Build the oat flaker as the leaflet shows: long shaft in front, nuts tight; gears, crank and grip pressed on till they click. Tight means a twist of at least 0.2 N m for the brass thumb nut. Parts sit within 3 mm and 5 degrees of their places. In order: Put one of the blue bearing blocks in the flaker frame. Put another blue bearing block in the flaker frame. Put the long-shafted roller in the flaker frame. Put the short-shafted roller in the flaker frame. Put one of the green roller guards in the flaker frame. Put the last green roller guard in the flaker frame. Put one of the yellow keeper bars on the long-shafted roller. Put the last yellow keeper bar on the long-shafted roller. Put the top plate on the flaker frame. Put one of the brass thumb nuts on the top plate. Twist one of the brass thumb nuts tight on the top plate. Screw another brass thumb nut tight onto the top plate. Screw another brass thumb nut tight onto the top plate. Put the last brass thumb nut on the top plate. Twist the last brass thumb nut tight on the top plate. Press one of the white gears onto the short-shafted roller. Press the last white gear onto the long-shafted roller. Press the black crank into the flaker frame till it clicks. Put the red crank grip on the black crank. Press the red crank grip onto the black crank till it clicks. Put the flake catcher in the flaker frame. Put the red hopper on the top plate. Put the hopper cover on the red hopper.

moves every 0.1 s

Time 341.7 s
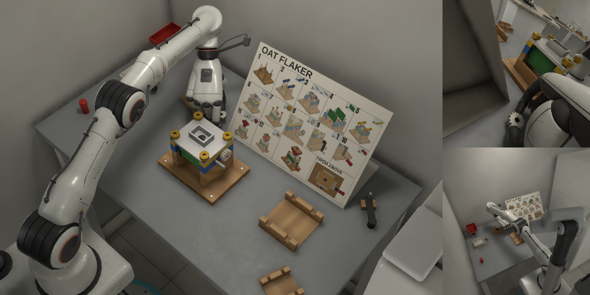C552 R496808528514599498485501401013t524542654i526589656m509564589r486561580l469559572e437734472

R493456518506492496500
R493453519508492497500
R496451514510492500500
R502451506511493503500
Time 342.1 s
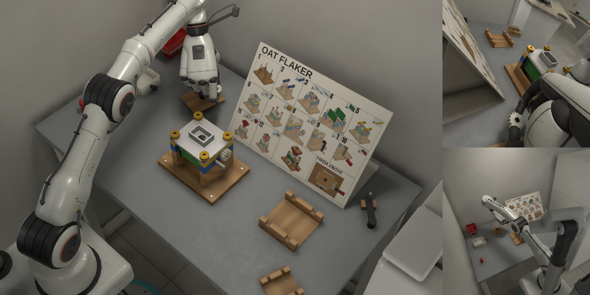C552 R493788537517598512497512401013t524542654i526589656m509564589r486561580l469559572e433726469

R513455492512494507500
R524462476511494510500
R531474464508494511500t504521491r500500499
R532483458506495511500
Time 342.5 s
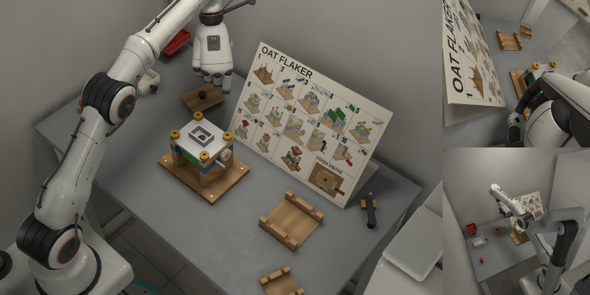C552 R501772529502596527504527404013t524542654i526589656m509564589r486561580l469559572e437717459

R529495456503496510500
R526505454501496509500
R522512452499496509500
R518514451499496510500
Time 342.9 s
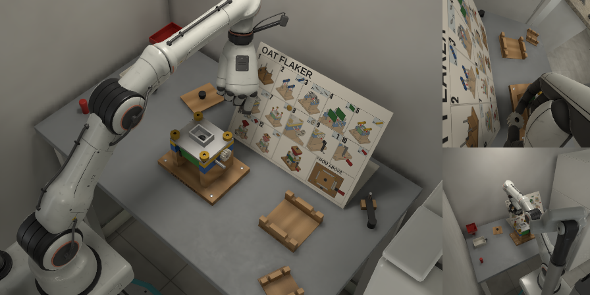C552 R512773510485594529505530405013t525542654i526589656m509564589r486561580l469559572e443712448

R514516451499496511500
R511519450500496512500
R507520451502497513500
R503519450503497514500
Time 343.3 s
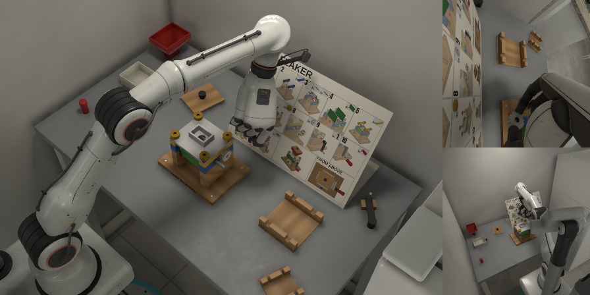C552 R517781489466589530505533406013t525542654i526589656m509564589r486561580l469559572e449710438

R498518453505497515500
R494518457507497515500
R492516464509498515500
R489513471511499514500
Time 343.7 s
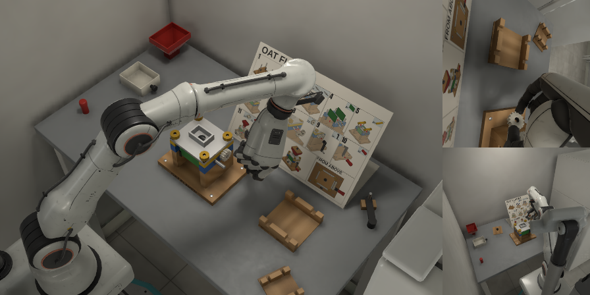C552 R515788472448577536501542409013t525542654i526589656m509564589r486561580l469559572e453709429

R488510478512500513500
R488507482513500512500
R489505486514501511500
R488504488515502510500
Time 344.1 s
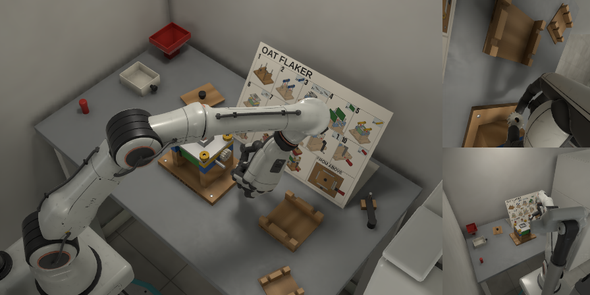C552 R509791464434554551489560421013t525542654i526589656m509564589r486561580l469559572e456709422

R490502489515502509500
R491500491515503508500
R493499493516503507500
R494497493516504507500
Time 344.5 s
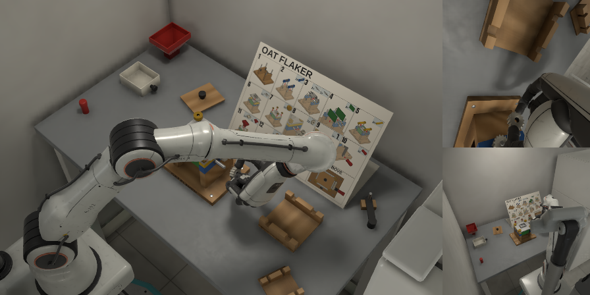C552 R505791461430534563478573436013t525542654i526589656m509564589r486561580l469559572e458709415

R495495493516505506500
R496495494516505505500
R494495498514504503500
R491497503509503502500
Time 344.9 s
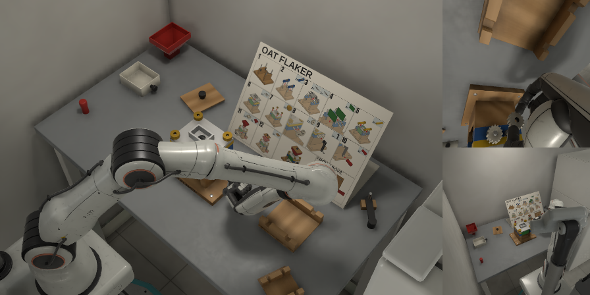C552 R503787459433510574467585459013t525542654i526589656m509564589r486561580l469559572e459709410

R492498504
R496498502501500500500
hold
hold
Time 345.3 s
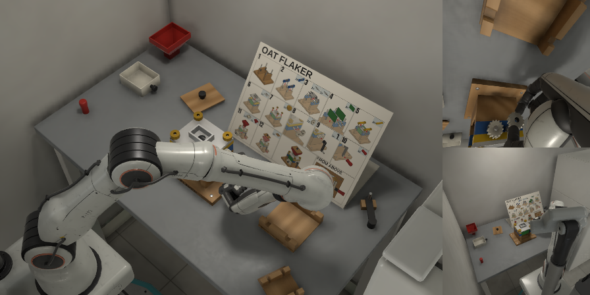C552 R501787460434506575466586463013t525542654i526589656m509564589r486561580l469559572e458708409

hold
R497499500
R495499502
R494499503499500499500
R494499503
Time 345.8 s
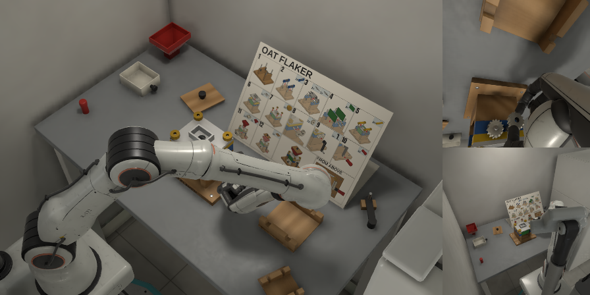C552 R500787461434507575466586462013t525542654i526589656m509564589r486561580l469559572e457707410

R495499503
R495499503
R495499503
R494499504
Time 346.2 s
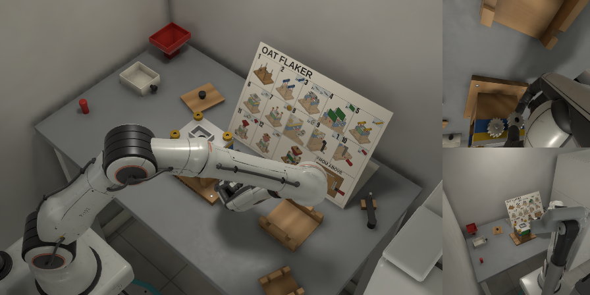C552 R498787463434507575466586462013t525542654i526589656m509564589r486561580l469559572e455706410

R494499504
R495499504
R495499504
R495499503
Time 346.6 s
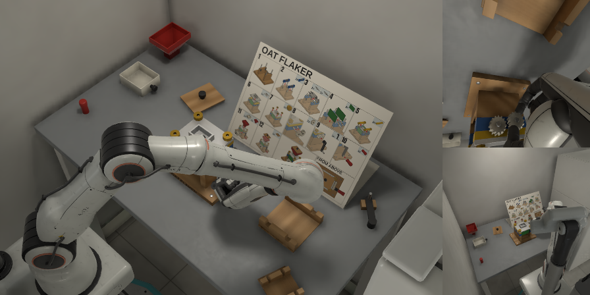C552 R496787464434507575466586462013t525542654i526589656m509564589r486561580l469559572e454705411

R495499503
R495499503
R495499504
R495500504
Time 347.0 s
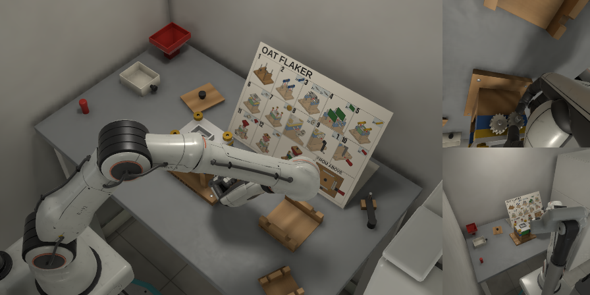C552 R494786466434507575466586462013t525542654i526589656m509564589r486561580l469559572e453704411

R495500503t504521492
R495499503
R494499504
R495499504
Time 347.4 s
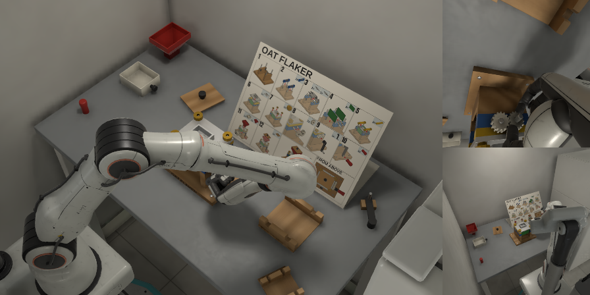C552 R493787467434508575466586462013t527542654i526589656m509564589r486561580l469559572e452703412

R499499500
hold
hold
hold
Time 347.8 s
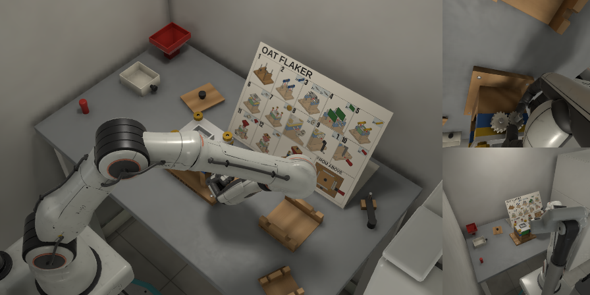C552 R493787467434507575466586462013t528542654i526589656m509564589r486561580l469559572e452703412

R499500500
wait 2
R498500501
R497500502t500520492i503480490
R496500503
R496500504
R495499504
R494499505
R493500505
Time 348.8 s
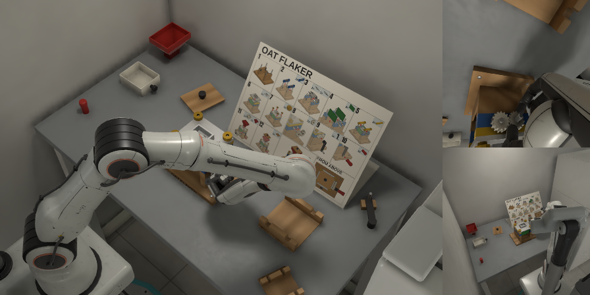C552 R492787467434508575466586462012t528542654i526589655m509564589r486561580l469559572e451703412

R493499506
R492499507
R492499507
R499499500500500500500t499520493
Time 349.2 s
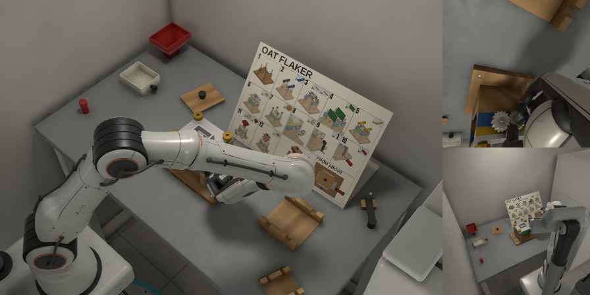C552 R492787468435508575467586462012t528542653i526588655m509564589r486561580l469559572e451702412

hold
hold
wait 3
R499499500
hold
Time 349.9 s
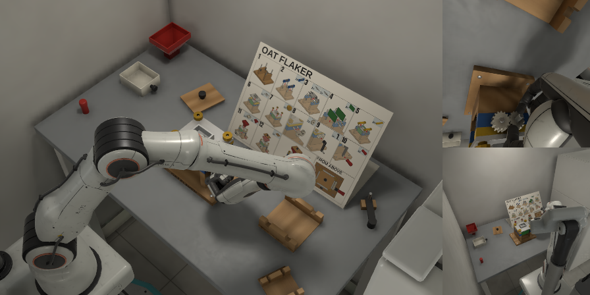C552 R492787468434508575467586462012t526542654i526588656m509564589r486561580l469559572e451703412

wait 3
Rt500511496i501489496
Rt501500500i500499500
Rt500499500i500501500
Rt500499500
Rt499499500i500501500
Rt499498500i500502500
Rt498493500i499508500m500499506r500500504l501498504
Rt497492500i498509500m500498510r500499506
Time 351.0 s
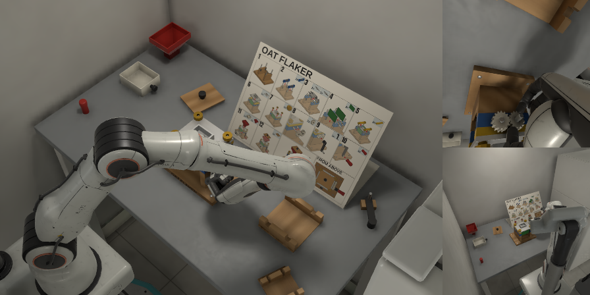C552 R492786468434508575467586462019t526538654i525594656m509563591r486561581l469558573e451703412

Rt497492500i499505500m500498511r500495507l501497505
Rm500500508r500498507l501499507
Rm500500506r500501505
Rt499499501r500501505l501500505
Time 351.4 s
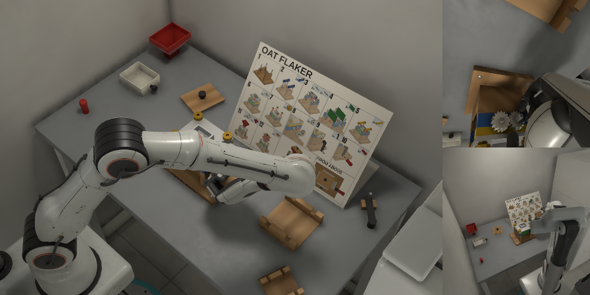C552 R492786468434508575466586462028t523531654i524599656m509562602r486557589l470556580e451703412

Rt499500501l500500503
hold
Rt500501501r500499501l500500501
R502500497r500499501
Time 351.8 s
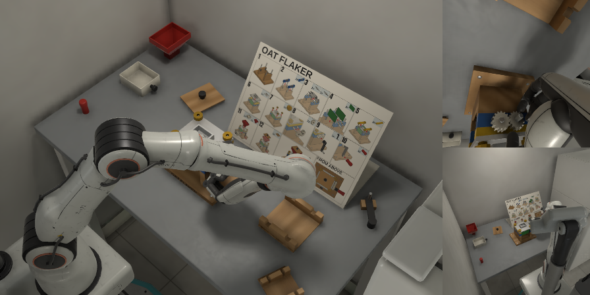C552 R493786467434508575466586462027t523532655i524599656m509561605r486557593l470556584e451703412

R509500492t500502501
R519499488500498497500t501502500
R528498488499494492500
R529498491499493490500t501501499
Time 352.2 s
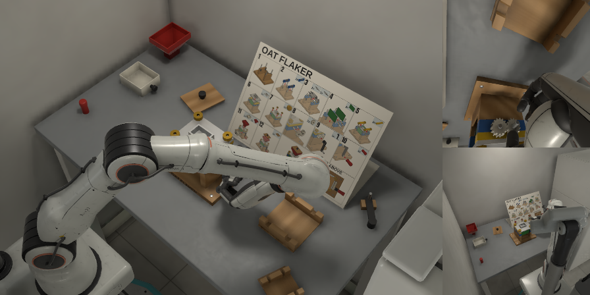C552 R502787463431513571475588460025t524534655i524599656m509561605r486557594l470556585e455706411

R525498494499494491500m500500501
R515498496499496494500
hold
R500499500
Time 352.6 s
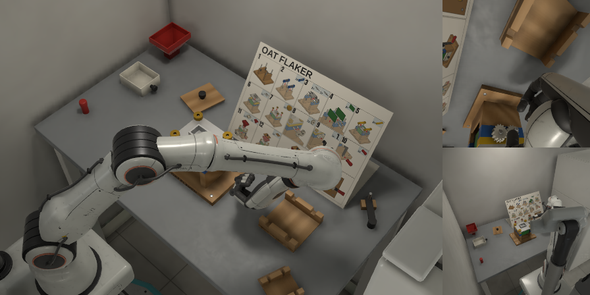C552 R508787461428519567483589458024t524534654i524599656m509561606r486557594l470556585e459709412

R499499500
hold
Rt500500502i500501503m499500501
Rt500492511i500512514m499502516
Rt500474521i502530521m498520548
Rt501458519i505542516m499552565
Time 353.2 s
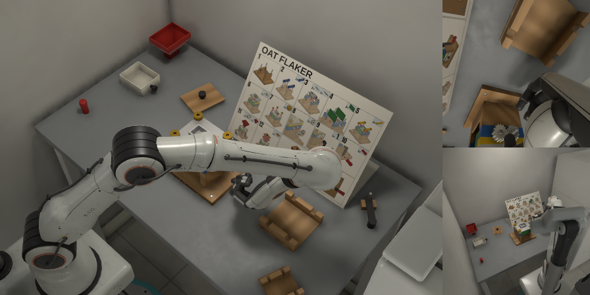C552 R508787461429519568483589458044t524524667i524614672m508564628r486557594l470556585e459709412

Rt500462508i509533505m501581550
Rt498479500i506513500m502565522
Rt497491498i505504499m502537503
hold
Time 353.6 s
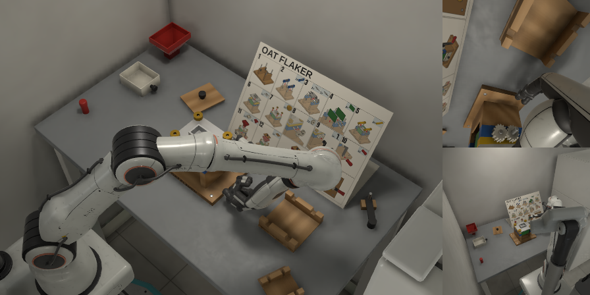C552 R508787461429519568483589458136t522486676i532644678m509646679r486557594l470556585e459709412

hold
hold
R506497498499498496500t500506501i500494501m500494500
R514495496499495493500t500511501i500488501m500489500
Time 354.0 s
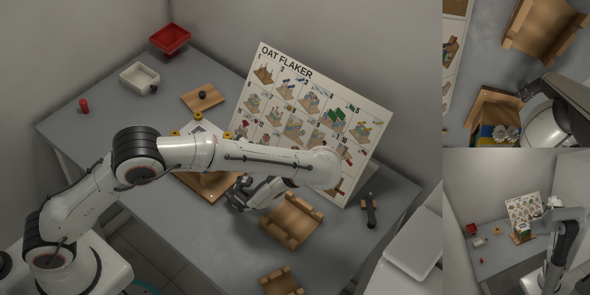C552 R508787461429519567484589457136t521485675i534648677m509649678r486557594l470556585e459709412

R522493494498493490500t500515501i500488500m500489500
R528492493498492487500t500512500i500490500m500489500
R531489493497490485500t500512500i500489500m500489500
R531490493497490485500t500512500i500488500m500488500
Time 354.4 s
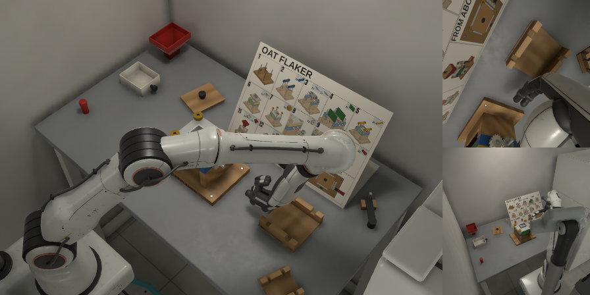C552 R521784458425536556508588454106t522504677i533630678m509632678r486557594l470556585e462713414

R531491493498490485500t500513500i500490500m500488500
R531491491498490485500t500511500i500489500m500488500
R531492492498491485500t500510500i500489500m500488500
R531493492497491484500t500509500i500489500m500488500
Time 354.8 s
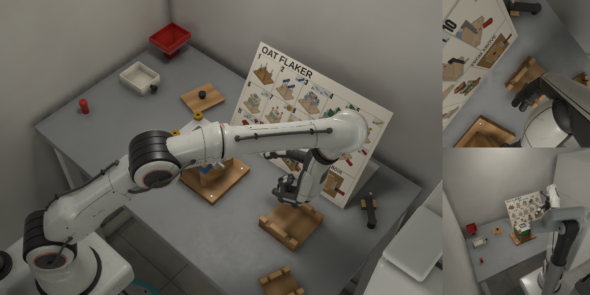C552 R533782454427551545530583454080t522517677i533617678m509619678r486557594l470556585e466717416

R531494492497490484500t500509500i500488500m500488500
R531495492498490484500t500509500i500488500m500487500
R531496492498490484500t500509500i500487500m500487500
R530497492498491484500t500509500i500494500m500494500
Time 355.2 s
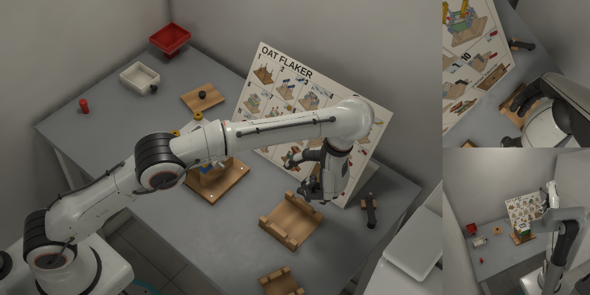C552 R549781450435570530558571459049t522530677i533600678m509600678r486557594l470556585e468720417

R531496492497490484500t500509500i500495500m500494500
R530497492497491484500t500507499i500495499m500495499r500500499l501500499
R530498493498491484500t499500500i500498500m500497500r499500500l501500500
R529499492498490484500t500502499i500498499m500498499
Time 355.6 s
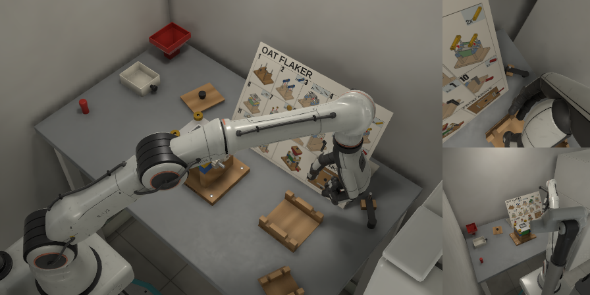C552 R564781446449584518577554467034t522538676i533593678m509594678r486557593l470556584e468721417

R529501491497490483500t500500501i500501500m500501500r500500501
R529504492498491483500t500501500
R528507493498491484500
R528510492498490484500
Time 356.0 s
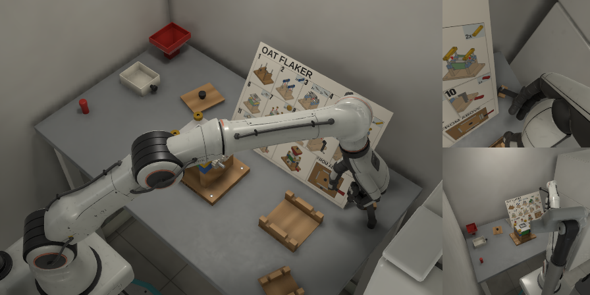C552 R578784442466594508591535479035t522538677i533594678m509594678r486557594l470556585e466718416

R527511492498490483500
R527512491498491483500
R526512492498491483500
R525512492498491484500
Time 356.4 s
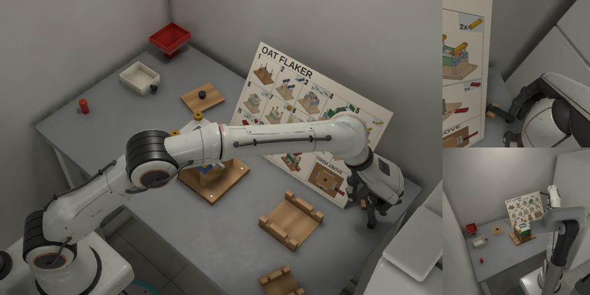C552 R591790438487599501599513493035t522538676i533594678m509595678r486557594l470556585e464715414

R517514494498493488500
R510515496499496492500
R504510499
R501503499501500497500
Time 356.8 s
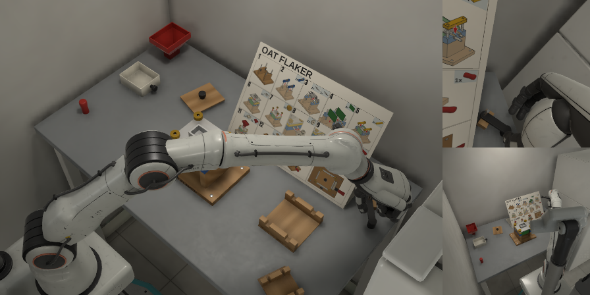C552 R597796436498600499600502500035t522538676i533594678m509595678r486557594l470556585e464715413

hold
R498498500
R498500500
R498507500
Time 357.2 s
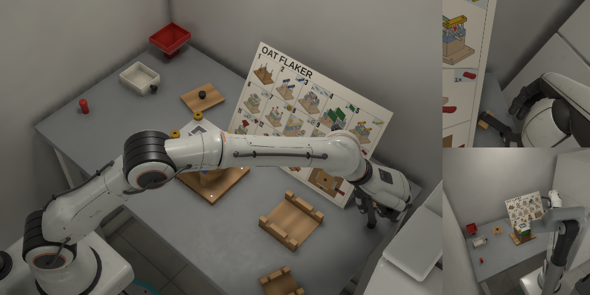C552 R598796436500600500600500500035t522538676i533594678m509595678r486557594l470556585e463714413

R499515500
R499518500
R499517500
R498515500
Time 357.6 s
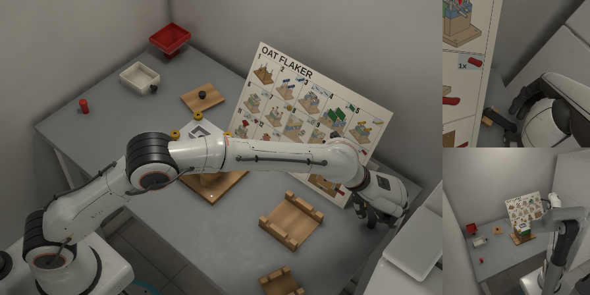C552 R598802436500600500600500500035t522538676i533594678m509595678r486557594l470556585e465715413

R498513500
R499506500
hold
hold
Rt500502500i500498500m500498500
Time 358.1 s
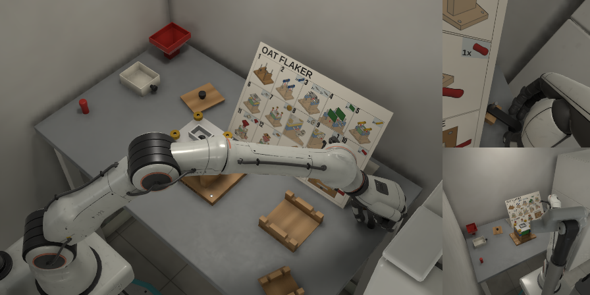C552 R598807436500600500600500500035t522538676i533594678m509595678r486557594l470556585e465716413

Rt500504500i500496500m500495500
Rt500504500i500496500
Rt500504500i500496500m500495500
Rt500504500i500496500m500495500
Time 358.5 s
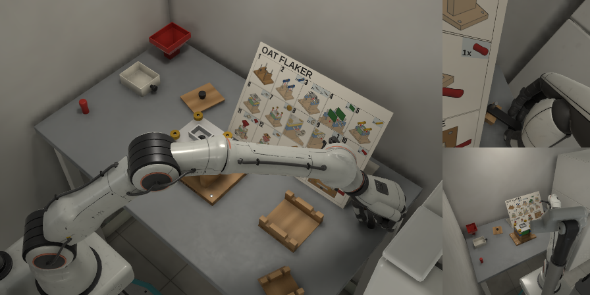C552 R598807436500600500600500500024t522543676i533589678m509589678r486557594l470556585e465716413

Ri500496500m500495500
Rt500504500i500496500m500495500
Rt499504500i500496500m500495500
Rt499499500i500495500m500499500
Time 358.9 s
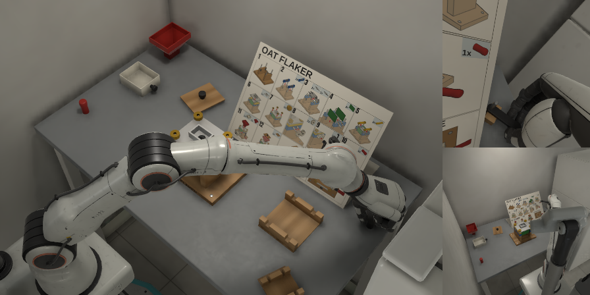C552 R598807436500600500600500500017t522546677i534584678m509584678r486557594l470556585e465716413

Ri500495500m500501500
Rt500502499i500500499m500498499
Rt502517496i499496498m499492497r500500498l500500498
Rt503531490i498490496m499485494r500500496l500500496
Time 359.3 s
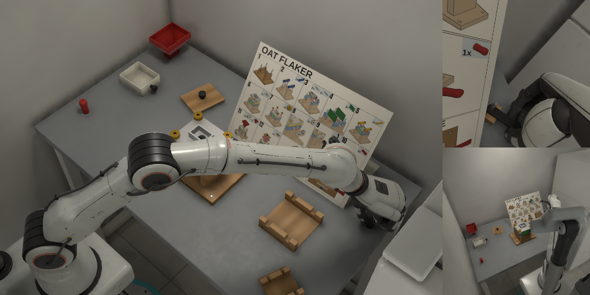C552 R598807436500600500600500500014t522547676i534583677m509583678r486557593l470556583e465716413

Rt504538485i497484494m499482491r500500496l501500496
Rt504535486i497483494r500500496l501501496
Rm498481491r500500496l501501496
Rm498481491r500501496
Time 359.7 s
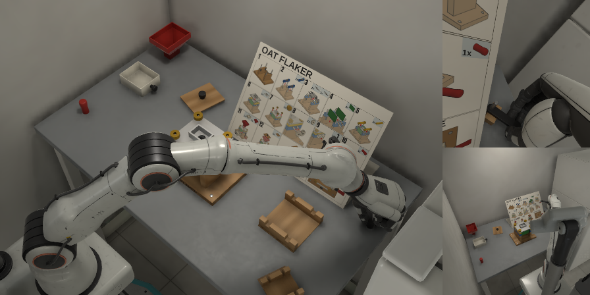C552 R598807436500600500600500500012t522549676i534582678m508583678r486557587l470557578e465716413

Rr500501496l500501497
Rr500501496l500501497
hold
Rt503535486r499501497l500501497
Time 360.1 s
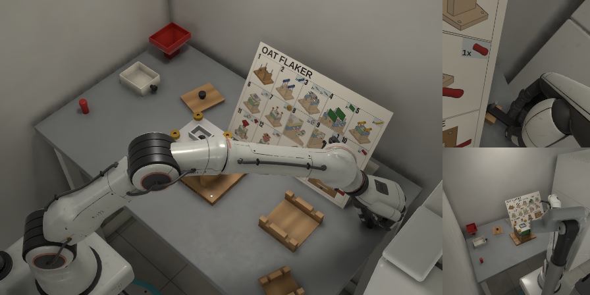C552 R598807436500600500600500500012t522549676i534582678m509583678r486558583l470558575e465716413

hold
Rr499502498l500501498
hold
R498499500
Rr500502498
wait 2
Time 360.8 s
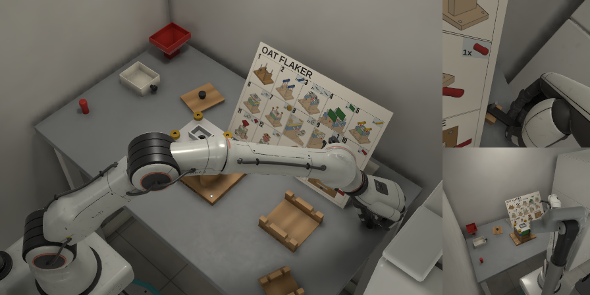C552 R597807436500600500600500500012t522549676i534582678m509583678r486561579l469559572e465716413

R498488500
R495477498499501500500
R483474489498507501500
R470479480498514502500
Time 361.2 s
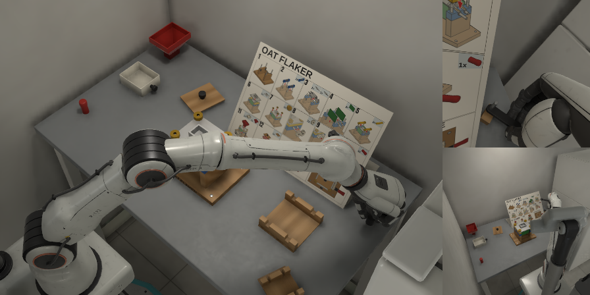C552 R594800434499600499600501495012t522549676i534582678m509583678r486561579l469559572e462712413

R462480474497517502500
R459480472497518503500
R458483473497519503500
R456486476496519503500
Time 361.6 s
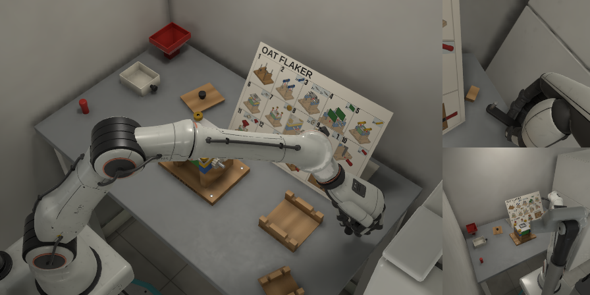C552 R578792422497600497595502469012t522549676i534582678m509583678r486561579l469559572e448701411

R453489480496519504500
R451493484496519504500
R449498487496519504500
R448500489496518504500
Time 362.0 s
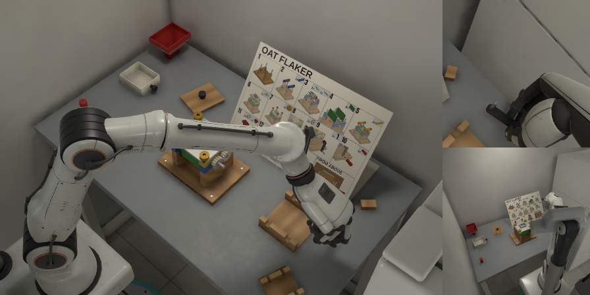C552 R557789415492600494582503443012t522549676i534582678m509583678r486561579l469559572e435693410

R448500489496519505500
R448501491496519505500
R449505496496519504500
R448509500497519504500
